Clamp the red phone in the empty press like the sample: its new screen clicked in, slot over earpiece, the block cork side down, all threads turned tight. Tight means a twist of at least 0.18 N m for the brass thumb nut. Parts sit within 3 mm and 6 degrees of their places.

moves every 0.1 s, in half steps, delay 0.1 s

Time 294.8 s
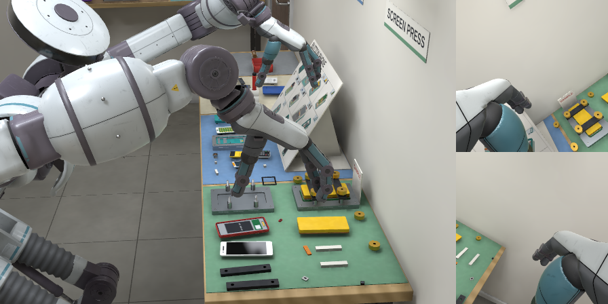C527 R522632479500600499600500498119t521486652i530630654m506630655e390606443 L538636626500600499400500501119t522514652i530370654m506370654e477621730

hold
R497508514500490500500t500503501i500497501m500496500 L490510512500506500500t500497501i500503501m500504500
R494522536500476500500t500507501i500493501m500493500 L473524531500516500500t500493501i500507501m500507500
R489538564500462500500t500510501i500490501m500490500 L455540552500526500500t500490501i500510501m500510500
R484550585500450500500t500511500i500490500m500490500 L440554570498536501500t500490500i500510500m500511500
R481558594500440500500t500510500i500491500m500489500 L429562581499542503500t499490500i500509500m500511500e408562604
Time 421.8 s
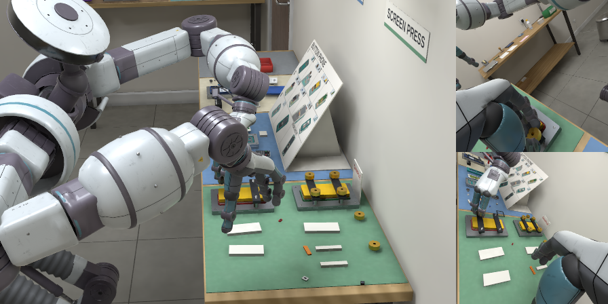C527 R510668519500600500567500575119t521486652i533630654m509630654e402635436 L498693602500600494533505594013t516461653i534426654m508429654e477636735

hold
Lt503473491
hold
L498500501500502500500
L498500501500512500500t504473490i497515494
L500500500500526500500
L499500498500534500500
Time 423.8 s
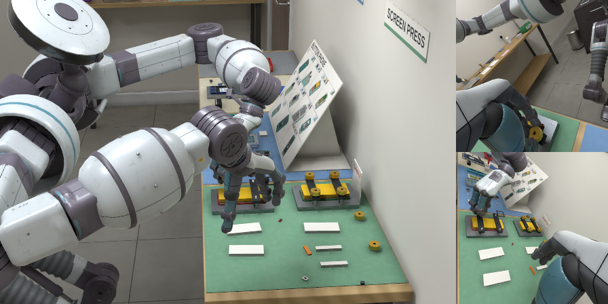C527 R510668518499600500567500575119t521486652i533630654m509630654e402635437 L499693602499600494557506582010t516459652i534424655m508433651e482641729

L498500501
hold
L500500500i496521492m500502499
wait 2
Lt512474491i496522491
hold
Lt507487496i497511496m500501499
Lt499500500i499500500m500500501
Lm500499500
Lt500501500i500499500m500499500
Lm500498500
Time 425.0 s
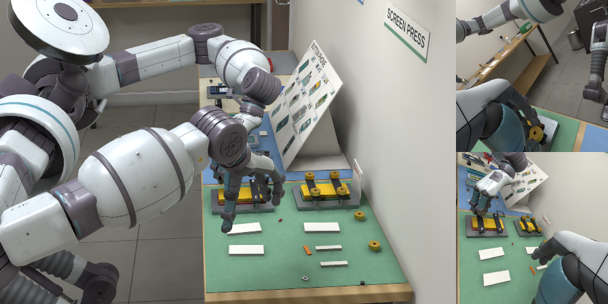C527 R510668518500600500567500575119t521486652i533630654m509630654e402635436 L499693602499600494557506582014t516461652i534422655m508432651e482641729

Lt501501500i500499500m500498500
Lt501504500i500496500m500494501
Lt504508500i500493499m500485501
Lt504506500i500495499m501485502
Lt503502501i500499500m501491502
L498498501501484502500t502500501
L495496504503454503500
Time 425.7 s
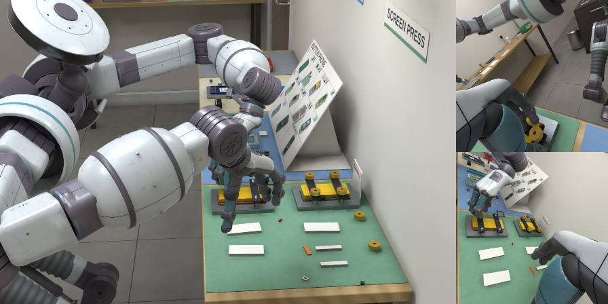C527 R510668518500600500567500575119t521486652i533630654m509630654e402635436 L499693602499600494556506583031t520468653i534416655m509416654e481641730

L494496506503432503500e458460547
L495496504501426502500e453448551
L498498501498428501500
L500500500497434499500
L500496500499438498500e471448519
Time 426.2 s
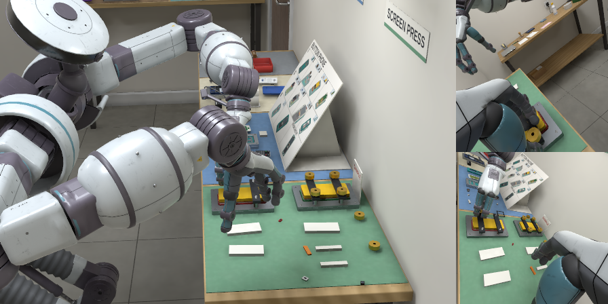C527 R510668519500600500567500575119t521486652i533630654m509630654e402635436 L498693602499600495498505600031t521468653i534417655m509416654e471629740

L498500501499442498500
L498502501499442498500e491486505
L498504501499442498500t500499500i499501500e505530502
L502500499499458498500t500496500i499504500m500503500e511540500
L504500499499480498500t500495500i500505500m500504500
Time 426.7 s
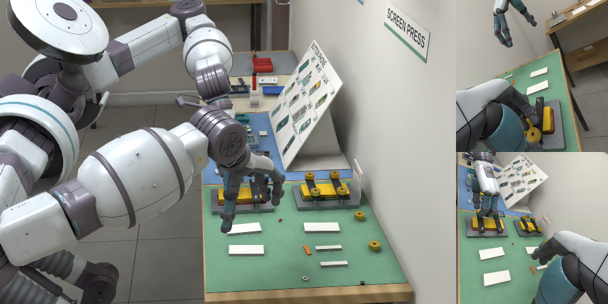C527 R510668518500600500567500575119t521486652i533630654m509630654e402635436 L498693603502600495447505585030t521467653i534417655m509416654e470629741

L502500499t500495500i500505500m500504500
Lt500501500i500506500m500504500
Lt500501500i500506500m500504500
Li500501500m500504500
Lm500504500
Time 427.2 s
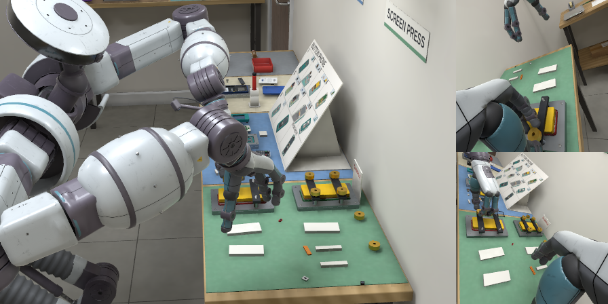C527 R510668518500600500567500575119t521486652i533630654m509630654e402635436 L498693602503600495443506582021t521465653i534425655m509423654e470629741

Lm500504500
Lm500505500
Lt501492499i499505499m500502499
Lt502483495i499509497m500506496
Lt503474492i498513496m499510495
Lt502479493i498511496m499509496
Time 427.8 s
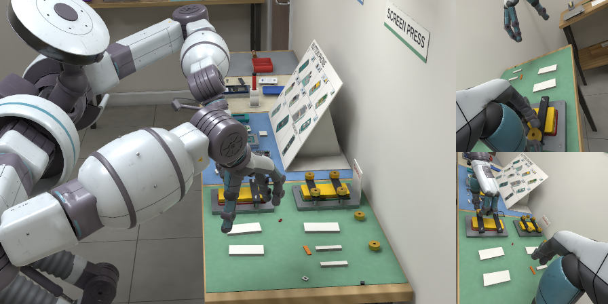C527 R510668518500600500567500575119t521486652i533630654m509630654e402635436 L499693602503600495443506582016t521462653i534425655m509427654e470630741

Li498512496
Lt502480494
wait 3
L500498500500504500500
L500498500500516500500
L500500500500530500500
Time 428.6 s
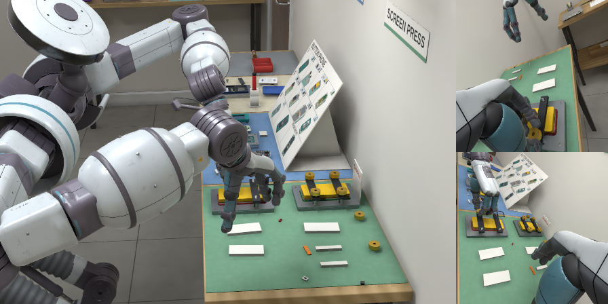C527 R510668518500600500567500575119t521486652i533630654m509630654e402635436 L499693603503600495447506585015t521462653i534425655m508429653e470630741

L500500500500536500500t502476492i497513495
L499498498501536502500t501474491i497515494m500509496
L499498498501536502500t500471490i497517494m500510496
L499500498500536500500i497518494
L497500499500536500500t497471489
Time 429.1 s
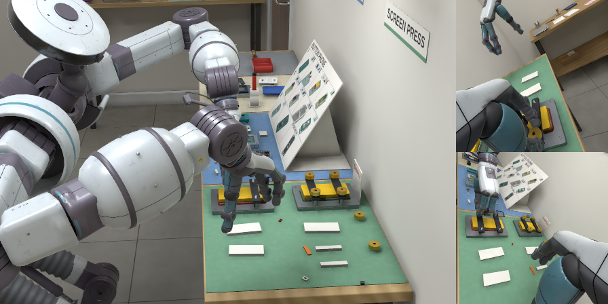C527 R510668519500600500567500575119t521486652i533630654m509630654e402635436 L499693603501600495478505597014t526462653i534424655m508430653e470633742

L498500501500534500500m500508496
L499500498498526501500
L497500499500518500500
L497498499500514500500
L497500499501512502500t499473490i497520492
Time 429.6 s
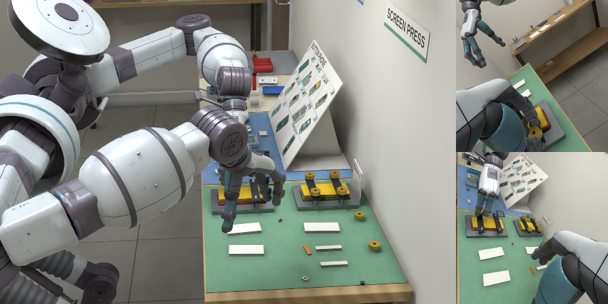C527 R510668519500600500567500575119t521486652i533630654m509630654e402635437 L499693603500600494500506600013t523460653i534424655m508431653e472638740

L497500499500512500500
L497498499502516499500
L497498499502524499500
L497498499500530500500
L497498499500526500500t498473490m500506497
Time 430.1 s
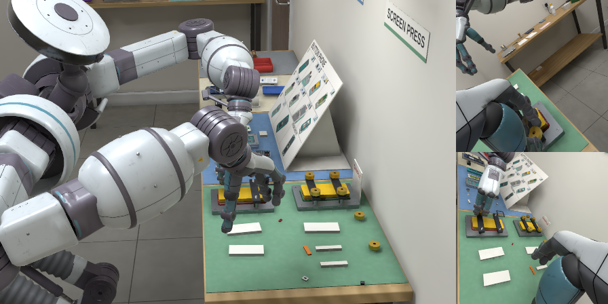C527 R510668518499600500567500575119t521486652i533630654m509630654e402635436 L499693603499600495517505598012t523460653i536424655m508432653e475642738

L498500501500498500500
hold
L496498501t505476491i495521492m500503498
Lt508475491i494523492m500506498
hold
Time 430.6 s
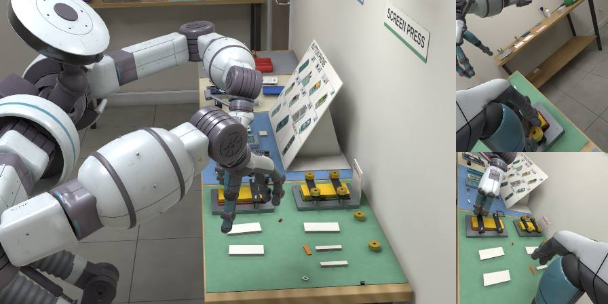C527 R510668518500600500567500575119t521486652i533630654m509630654e402635436 L499693602499600494516506599009t515457651i536424655m508433652e475642738

hold
Lt509474491i495524491
L497500503502504499500
L498500501502514499500
L498500501500524500500t510474491i494524490m500505498
L498500501500530500500
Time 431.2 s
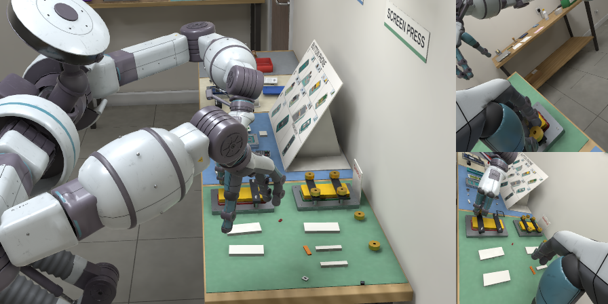C527 R510668518500600500567500575119t521486652i533630654m509630654e402635436 L500693602499600494523506597009t517458652i536424656m509434653e476644736

L497500503502528499500
L497502503503522501500t508472490i493525490m500502499
L498502501503516501500
L498498501499494498500
hold
